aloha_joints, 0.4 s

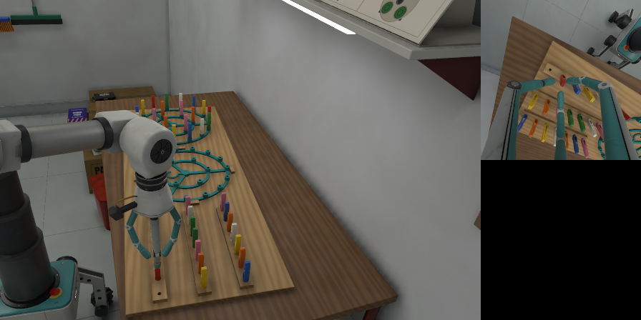R joints 61 81 -78 114 79 -77 -57, 448 -476 103, 0 0 -100, 0 100 0, 27, tips 0 -20 200, 18 10 199, -18 10 200. Torso joints 490. Base. Camera 436 -1111 769, 24 81 -54, 97 -24 7
[1.072, 1.412, -1.357, 1.982, 1.380, -1.348, -0.989, 0.16, 0.000, -0.020, 0.200, 0.018, 0.010, 0.199, -0.018, 0.010, 0.200, 0.490, 0.000, 0.000, 0.000]

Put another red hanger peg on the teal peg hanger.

[1.041, 1.397, -1.374, 1.963, 1.352, -1.307, -0.985, 0.16, 0.000, -0.020, 0.200, 0.018, 0.010, 0.199, -0.017, 0.010, 0.200, 0.490, 0.000, 0.000, 0.000]
